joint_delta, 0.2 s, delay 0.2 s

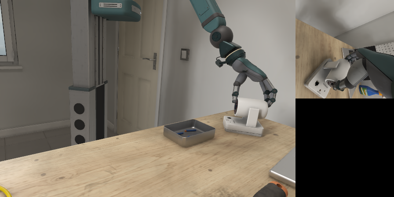R joints 34 85 59 -7 -37, 646 -410 97, -4 -41 -91, 99 -10 0, 79, tips 13 1 124, 22 95 125, 4 96 125. Torso joints 980. Camera 426 -1096 255, -16 95 -26, 98 18 6

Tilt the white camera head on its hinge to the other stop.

R492533387678392485t504546493i499469499m500484499
